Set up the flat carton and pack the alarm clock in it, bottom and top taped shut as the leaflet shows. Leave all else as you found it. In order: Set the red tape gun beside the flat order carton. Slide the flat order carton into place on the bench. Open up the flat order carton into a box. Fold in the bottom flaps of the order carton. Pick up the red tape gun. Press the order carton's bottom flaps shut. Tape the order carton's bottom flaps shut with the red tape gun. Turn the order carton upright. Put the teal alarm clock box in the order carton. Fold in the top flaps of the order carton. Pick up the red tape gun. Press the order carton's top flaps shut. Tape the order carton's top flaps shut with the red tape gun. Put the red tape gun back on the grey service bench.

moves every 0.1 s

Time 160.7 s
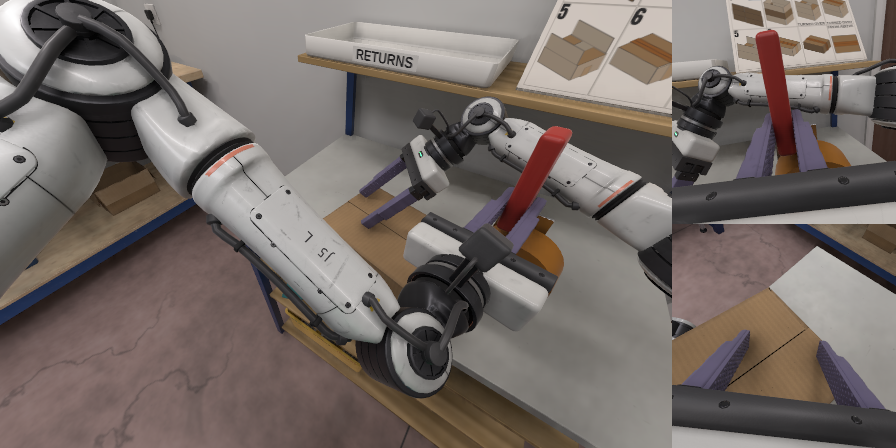C545 R519599356432573501502500600090e601557290 L567558316572499569569494428022e462519301 E503546

L496480506501499501500
L495478507500500500500
L494478508499500499500
L491485511499499498500
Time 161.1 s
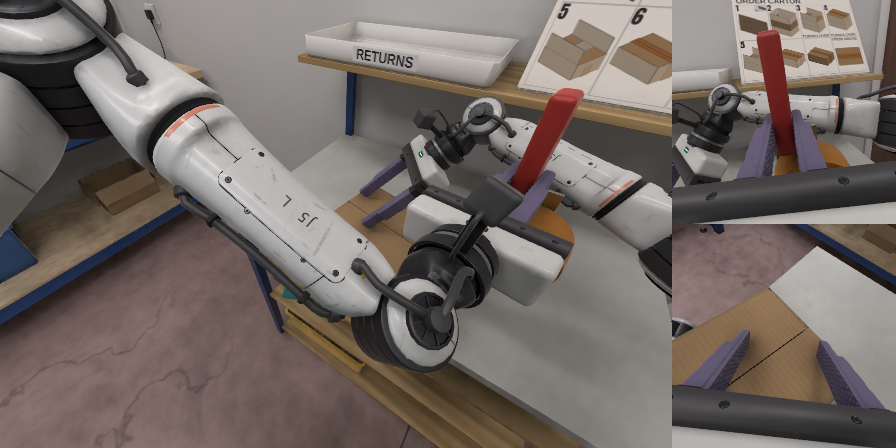C545 R519598356432573501502500600090e601557290 L565549318572499570570492429022e457514300 E503546

L489494514498500497500e484496501
L487500516497500496500
L485503517496500497500
L485505516497500497500
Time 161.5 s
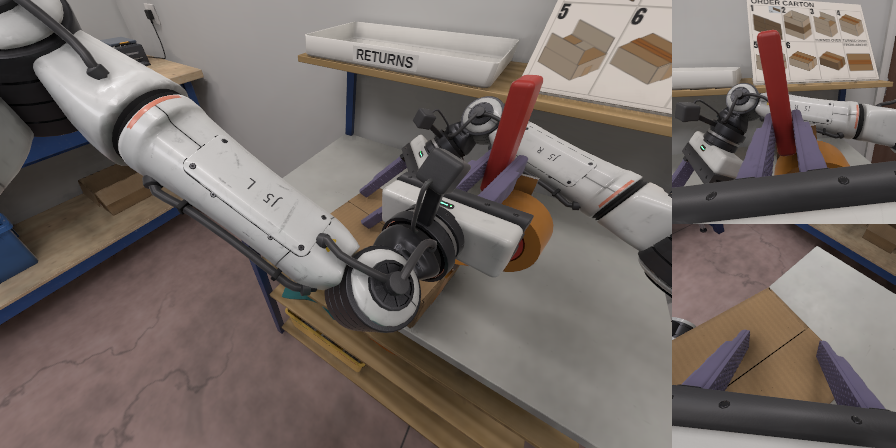C545 R519598356432573501502500600090e601557290 L559548325572499570569486429022e449514301 E503546

L487507514498500498500
L492508509
hold
hold
hold
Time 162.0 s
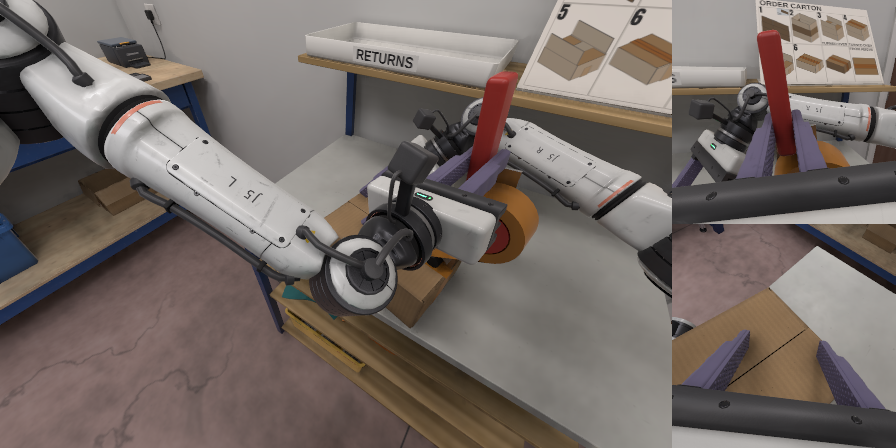C545 R519599356432573501502500600090e601557290 L556548327572497570568483429022e444516302 E503546

R501500500 L500508502
R501489500500500498490
R501479500
R503476501500500499460
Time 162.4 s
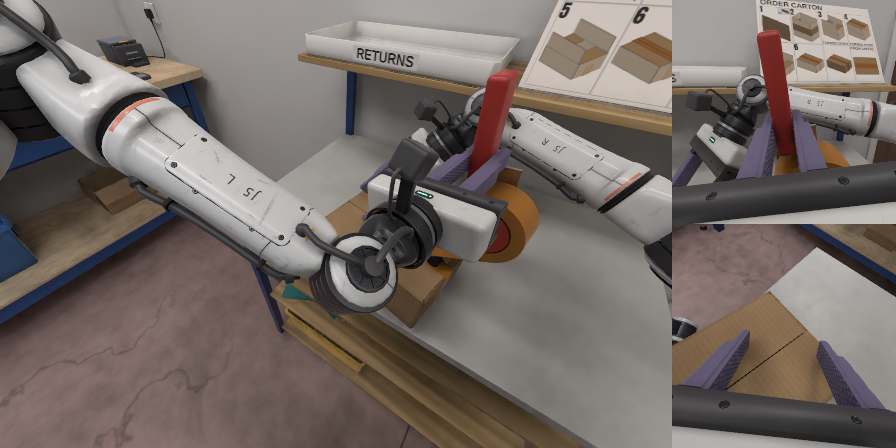C545 R519594355433574501502500600090e601554290 L556548327572498570568483429022e444516301 E503546

R516487505500501498460
R530498508500501497460
R538503508500502496460
R536505507500502496460
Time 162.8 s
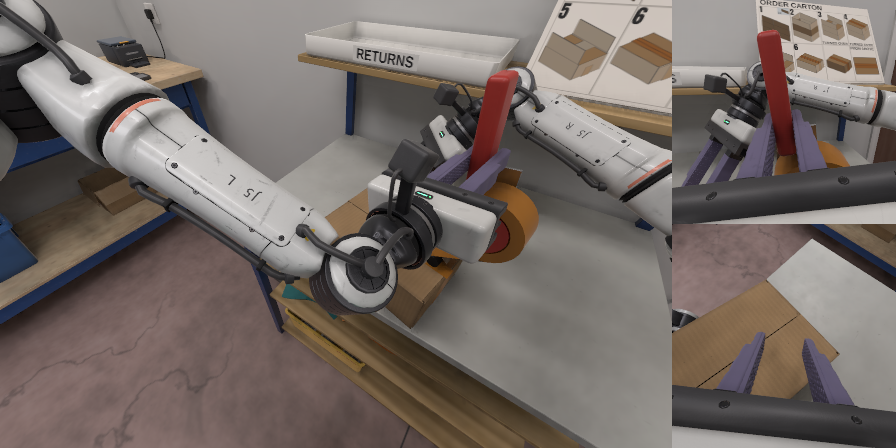C545 R530591358436577503504500600050e604551289 L556548327572498570569484429022e444516301 E503546

R526514504499501497460
R515522501499500498460
R507523500500500499500
R502519500500500500460 L499508502499500501500
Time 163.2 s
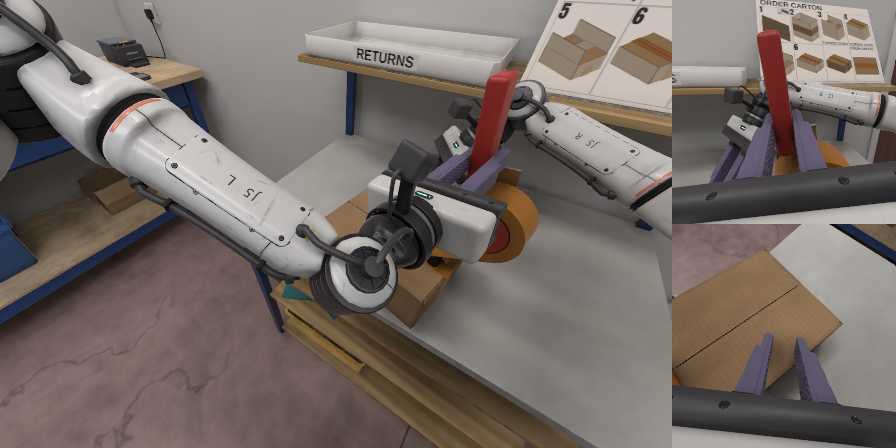C545 R538598359439579503504500600019e606553287 L556548327572498570569483429022e444516301 E503546

R500512500 L490509511497500500500e489502500
L481509521496500498500e476503500
L476509526496500498500e470505499
L476510527495500498500e470506498
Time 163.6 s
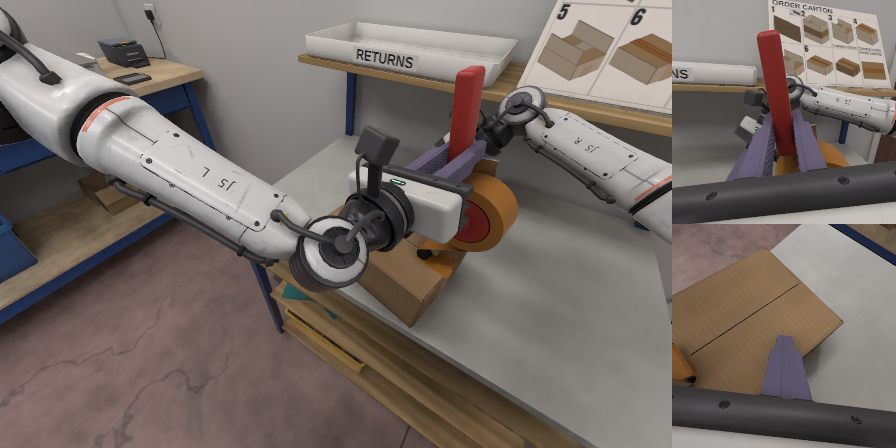C545 R538598359438578503504499600000e606554287 L549548334572497570568478430022e435517302 E503546

L476510527495499498500
L476510527496499498500
L476510527496500498500
L476510527496500498500e472507494
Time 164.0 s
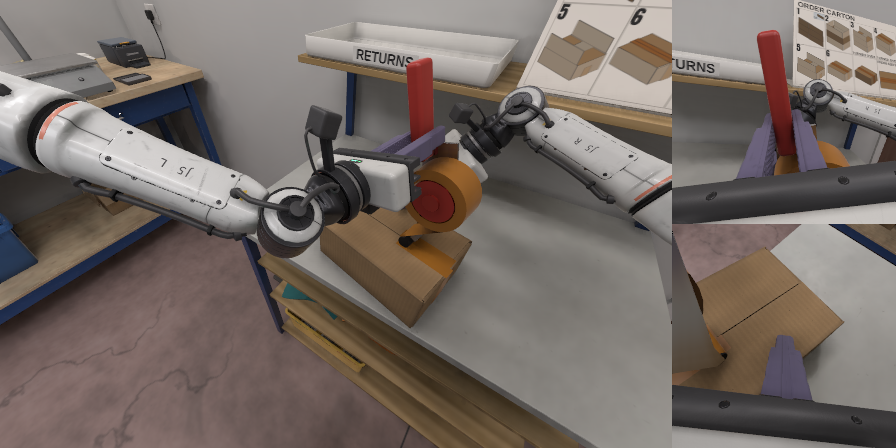C545 R538599359438578503504500600000e606554287 L539549345571497570566469431022e422521300 E503546

L476510527496500499500
L476510526496500499500
L476510527496500498500
L476510526496500498500e477521493
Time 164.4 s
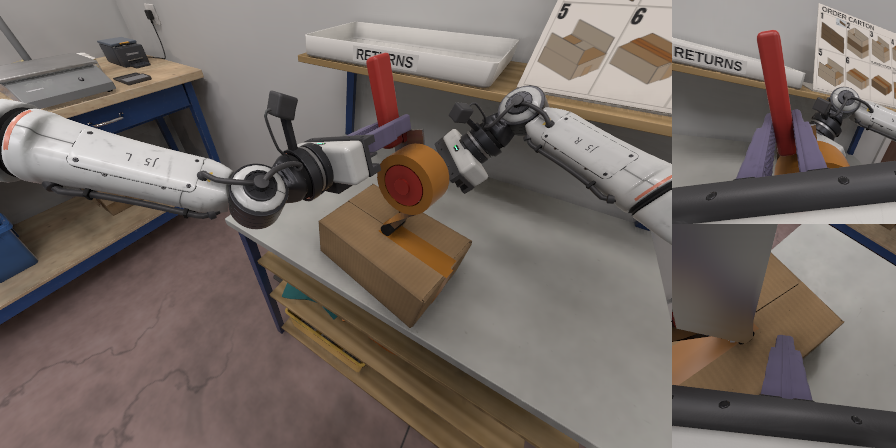C545 R538598359438578503504500600000e606554287 L529549355572498570564461433022e411525296 E503546

L476511527496499497500
L477512527495499497500e481524493
L477512526495500497500e482526492
L476512526496500497500e484528492
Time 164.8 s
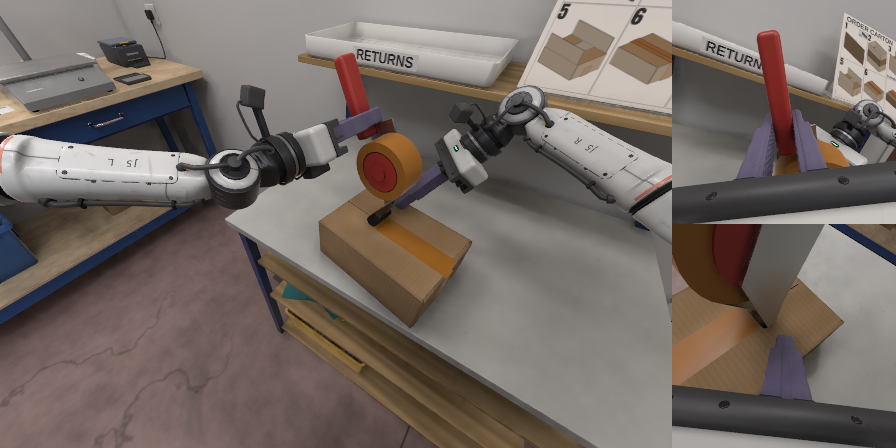C545 R538598359438578503504500600000e606554287 L518551366571498570560451437022e402535293 E503546

L476512526496500497500e487529491
L477512526496500497500e490530492
L477512527496500497500e491531491
L476511527496499498500e495526493
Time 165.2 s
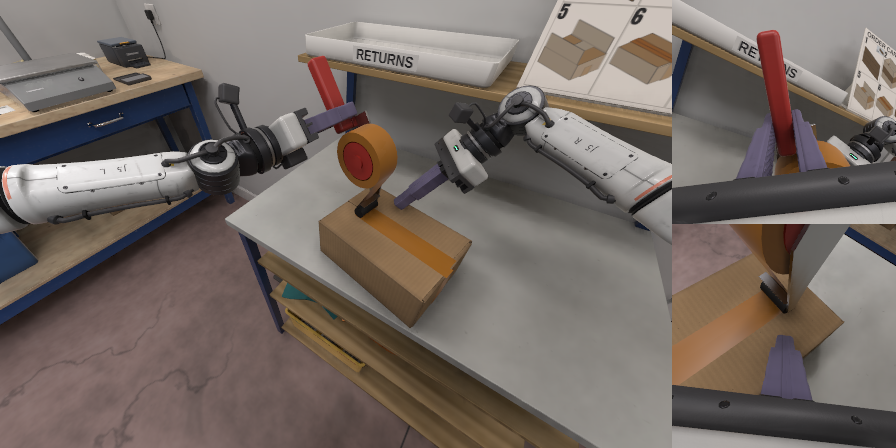C545 R538598359438578503504500600000e606554287 L510553375572498570556442441022e397547289 E503546

L476510527496499497500e497522494
L477510526496500497500e499520495
L478508525497500498500
L480507523498499498500
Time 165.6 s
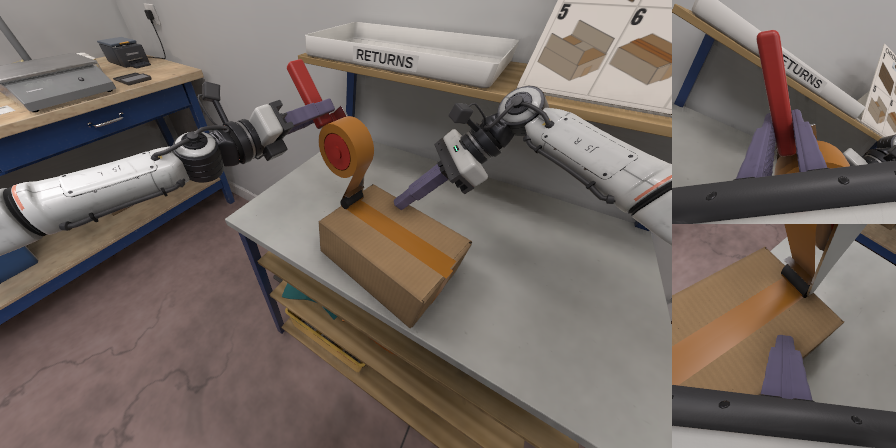C545 R538599359438578503504500600000e606554287 L498556387572499570552433446022e396555287 E503546

L483508520498499498500
L486511517497500498500
L490512513495500494500
L493519509493499493500
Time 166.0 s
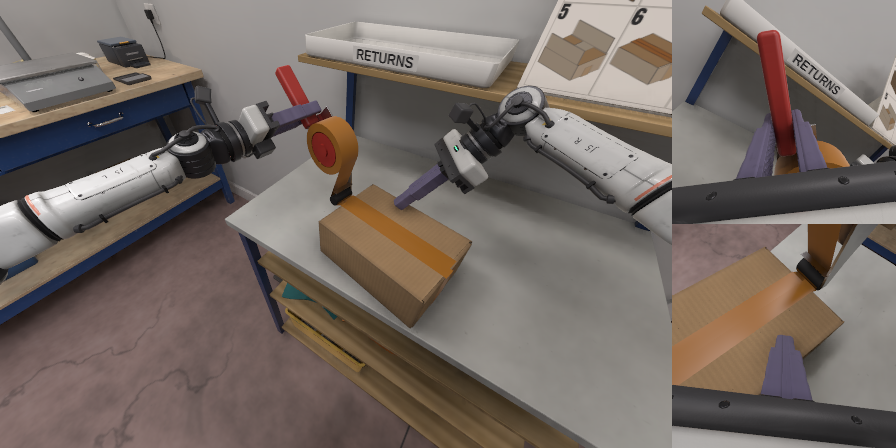C545 R538599359438578503504500600000e606554287 L491561393572499570549429449022e398561286 E503546

L497523505493499493500
L499522503493500493500
L500522502494500494500
L501521501495500494500
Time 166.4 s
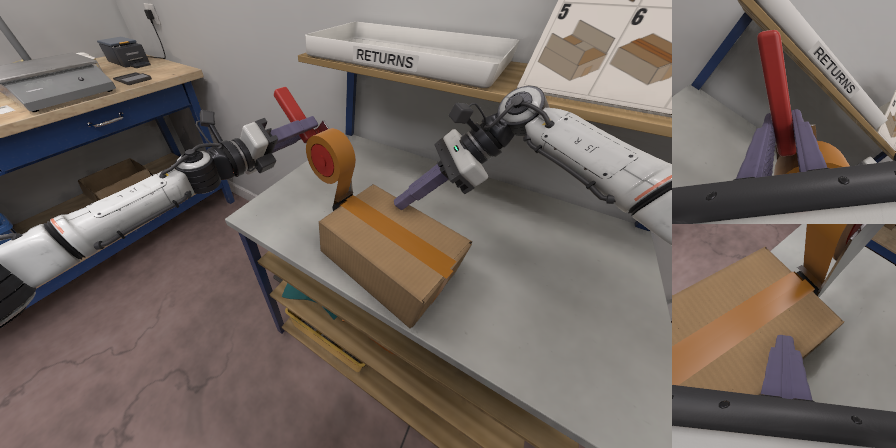C545 R538599359438578503504500600000e606554287 L490570395571500571544422456022e401569285 E503546

R500511501500501499500 L503519500
L504516499
L505508498
L507499496499501499500
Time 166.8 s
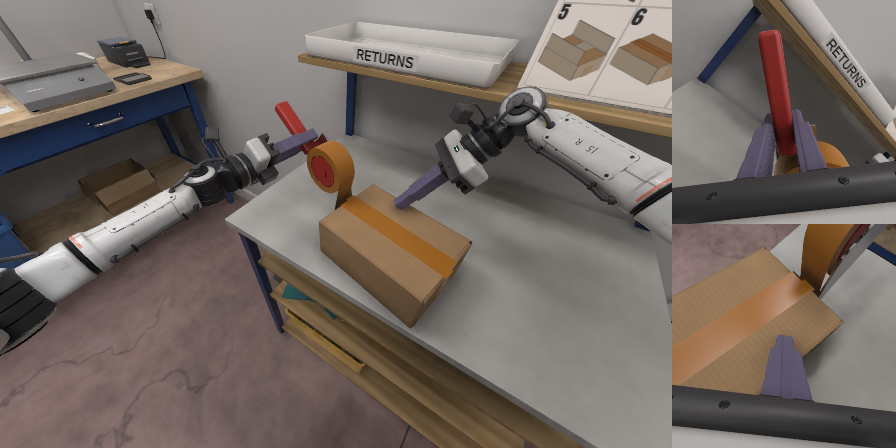C545 R538599359437578503505500600000e607554287 L489577395570499571543421457022e403575283 E503546

L513490489503501504500
L518484483508502508500
L521481481510502510500
L521483481510502510500
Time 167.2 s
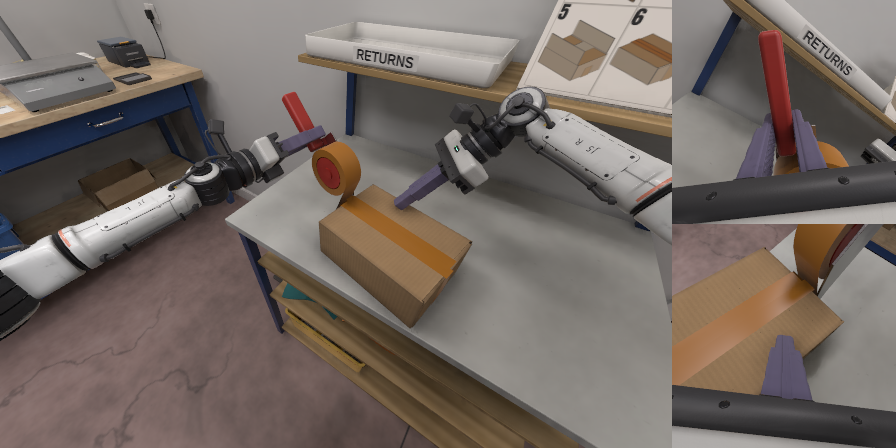C545 R538599359437578503505500600000e607554287 L495571390570499571553434447022e400570284 E503546

L520485481510502509500
L519488483509502508500
L513493489504502504500
hold
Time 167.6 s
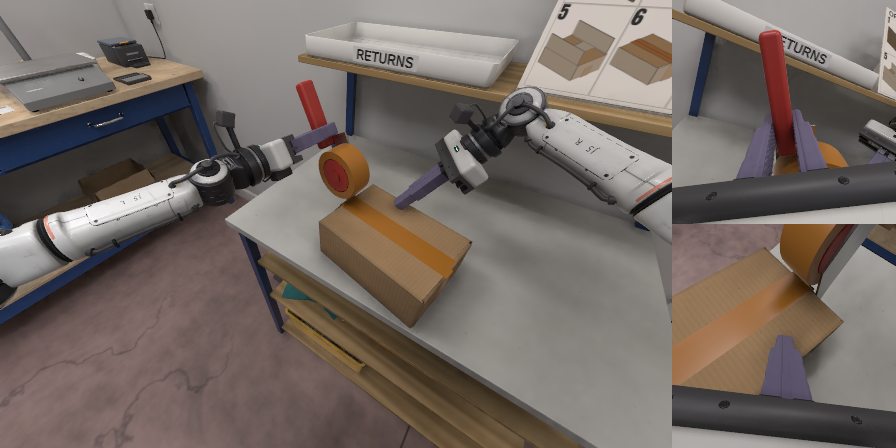C545 R538599359437578503505500600000e607554287 L500566384570499571562451439022e398564285 E503546

hold
hold
L496493503
L488485508
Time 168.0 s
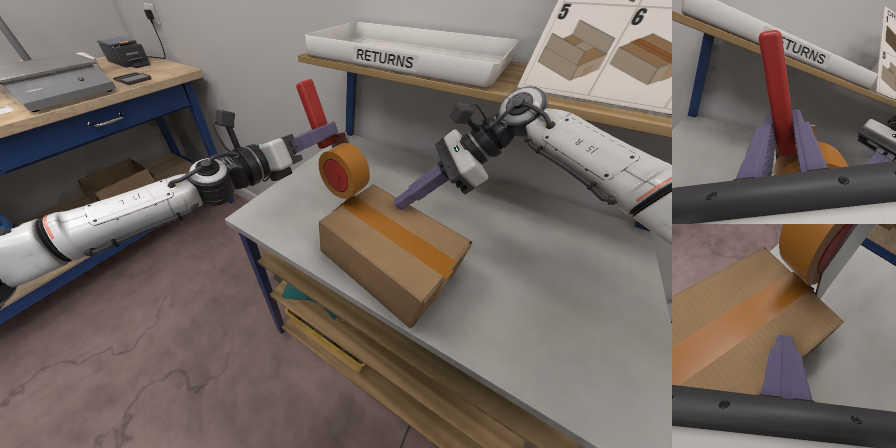C545 R538599359437578503505500600000e607554287 L500565384571499570561451438022e398564285 E503546

L484477508
R500509501 L486474503
R500499501 L489468498
R500487500500500498540 L491466494500501501500
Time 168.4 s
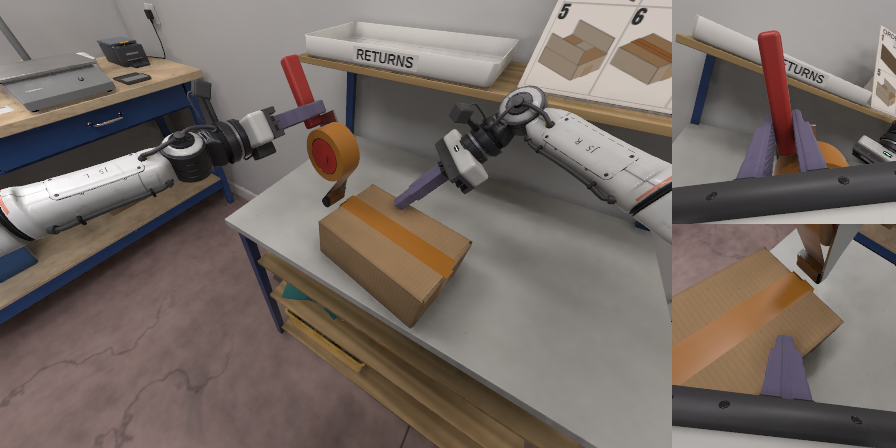C545 R538598359438578503505500600000e606553287 L494554385571499570560449438022e393553284 E503546

R497471496500500499540 L494477492503508508500
R495463491500500500540 L498492490506516516500e497478500
R496469485500500500540 L499504490507519520500e503488504
R497478482500500500535 L499510489507519520500
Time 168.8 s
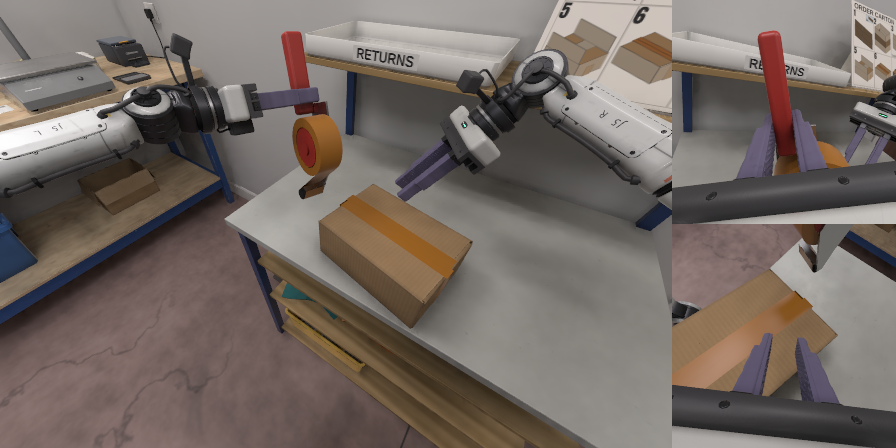C546 R536585355439579503505500600040e609548286 L492549381583512554555467423022e391542284 E503546

R499487487 L498513487507519520500
L497515485507519520500
R500500499 L496519485507519520500
L495520484507519520500
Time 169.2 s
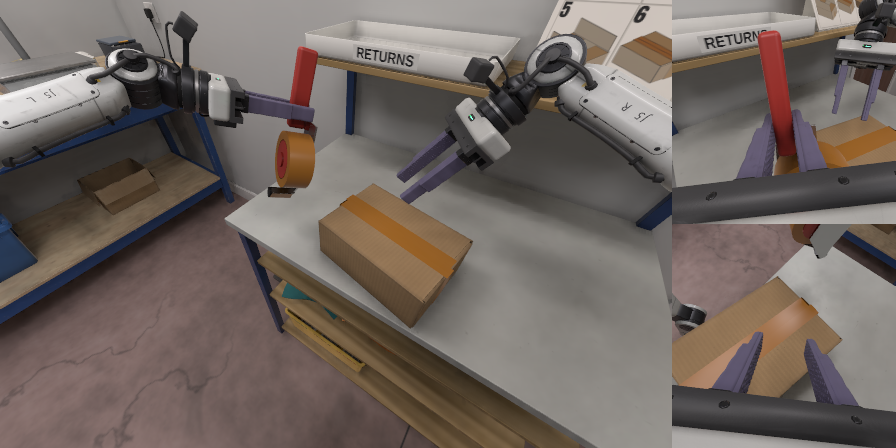C546 R536582351439579503505500600056e611547284 L491556375589534531536491407022e395538287 E503546

L494521484507519520500
L493521484507520520500
L493521484507520521500
L492521485507519521500
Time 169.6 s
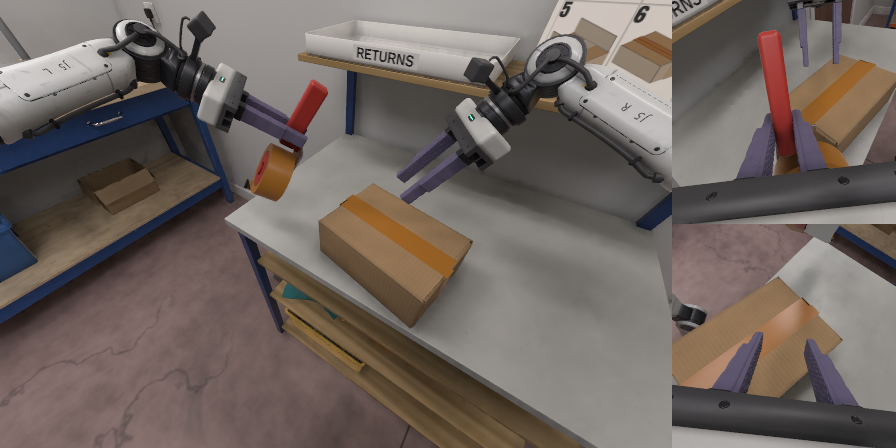C546 R536582351439579503505500600056e611547284 L488565368580559511507508401022e403533292 E503546

L492520485507520521500
L491521485507520521500
L490520485507520521500
L490519486508520521500
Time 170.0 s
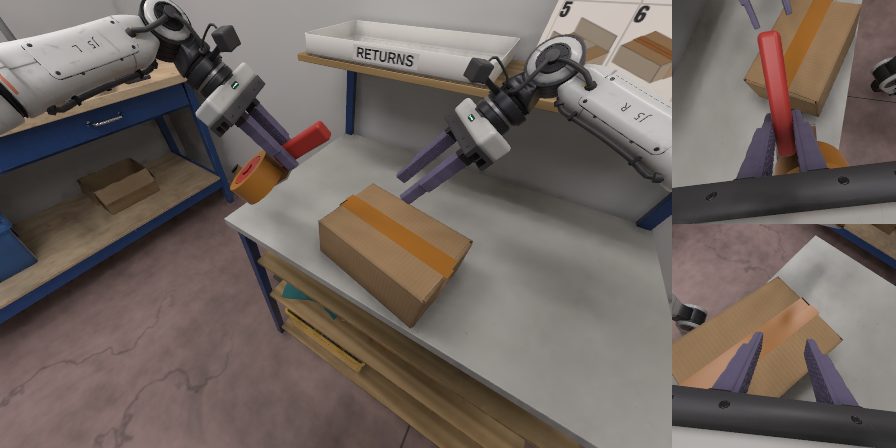C546 R536582351439579503505500600056e611547284 L484573362562578498478515404022e411528296 E503546

L489519487508519522500
L489518487507519522500
L488517488507520521500
L488517488507520521500
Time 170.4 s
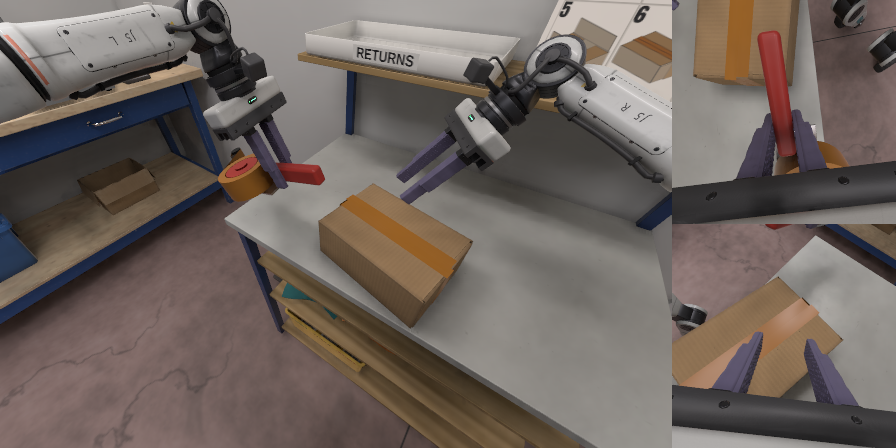C546 R536582351439579503505500600056e611547284 L479583356529595494442512419022e417523298 E503546

L488517489508519522500
L489516490507518520500
L493509494504511512500
L497502498502503505500
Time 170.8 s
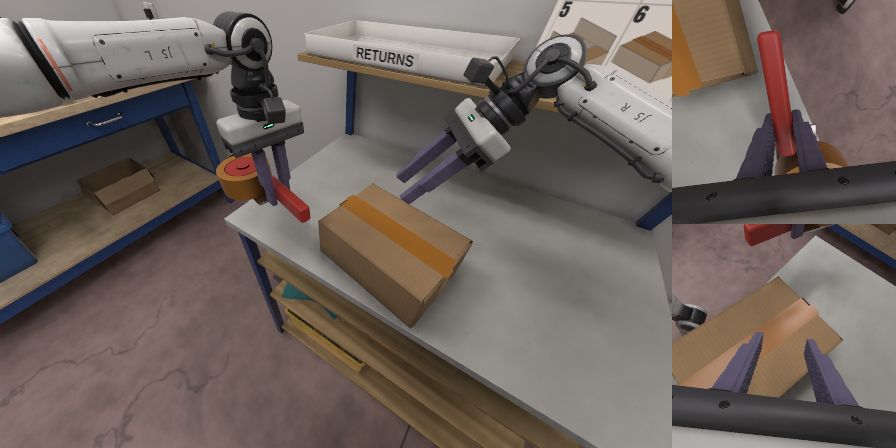C546 R536582351439579503505500600056e611547285 L474590352502600498423501437022e421520299 E503546

hold
hold
L500499500501500501500
L500499500
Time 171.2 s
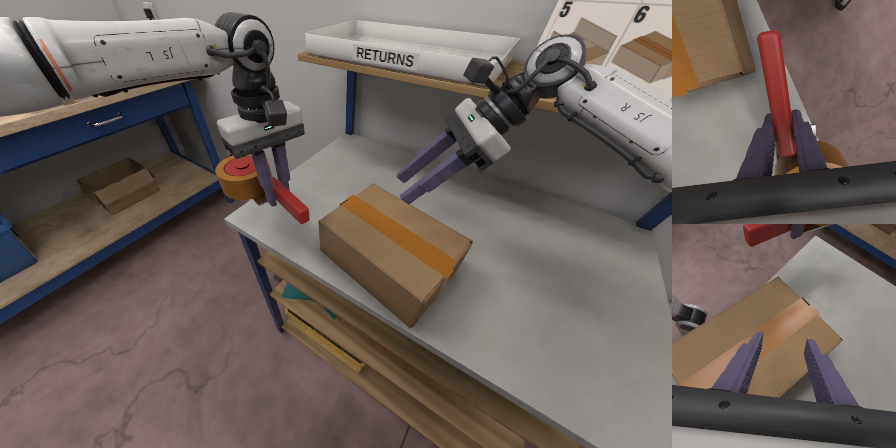C546 R536582351439579503505500600056e611547284 L474590352501600499423500437022e421520299 E503546

B500500498
B500500492
B500500483
L500498500501501502500 B500500475
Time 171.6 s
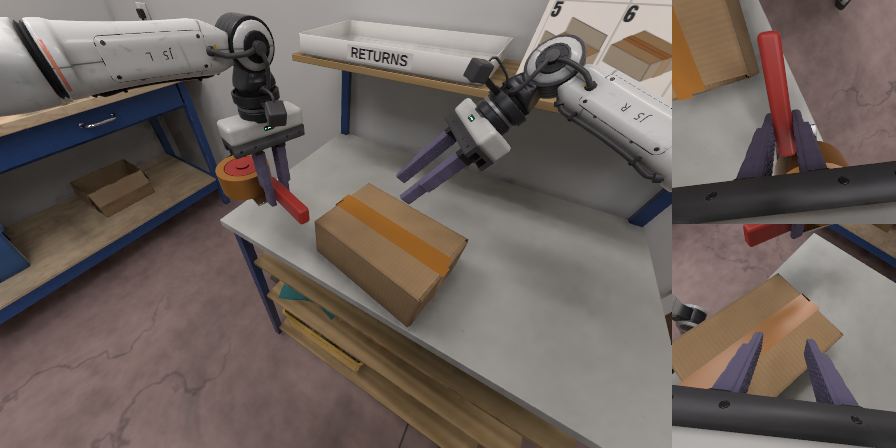C546 R536582351439579503505500600056e611547284 L474590352502600499423501437022e421520298 E503546

R501500500 L501498500 B500500466
B500500458
R502500499 B500500451
L501499500 B500500445
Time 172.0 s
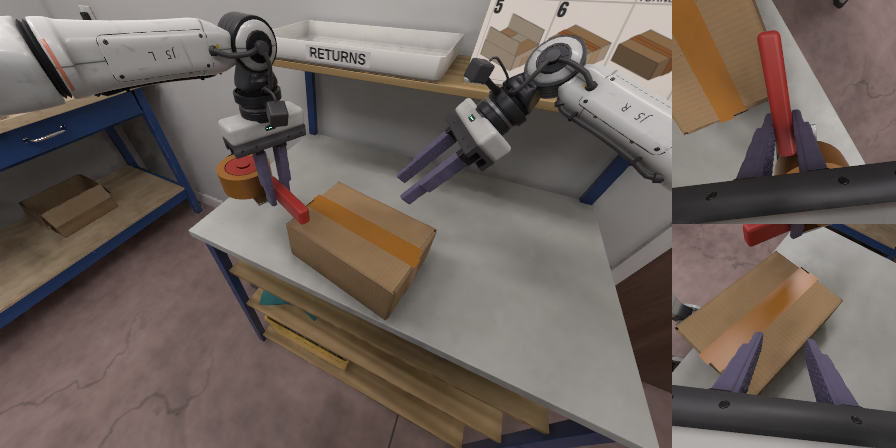C546 R536582351439579503505500600056e613547282 L475590352500600499422500437022e423520300 E503546

B500500438
B500500433
L500498500 B500500428
L500498500 B500500425
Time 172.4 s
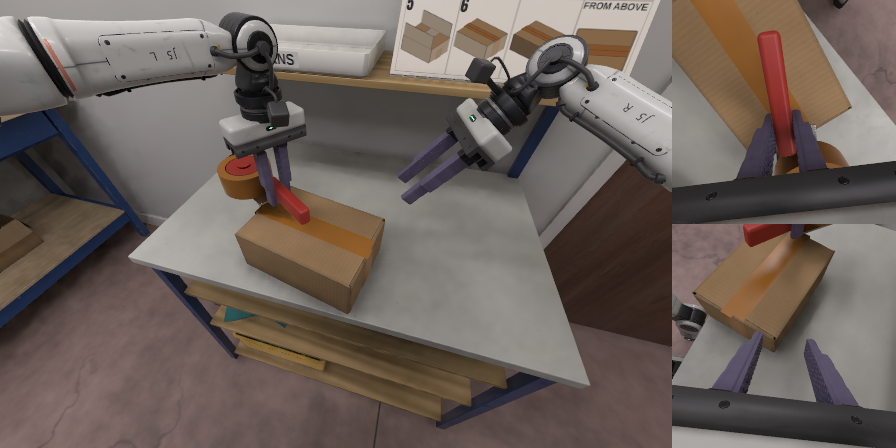C546 R537582351439579503505500600056e613547281 L475590352500600499422500437022e424520301 E503546

B500500422
B500500420
B500500418
B500500418
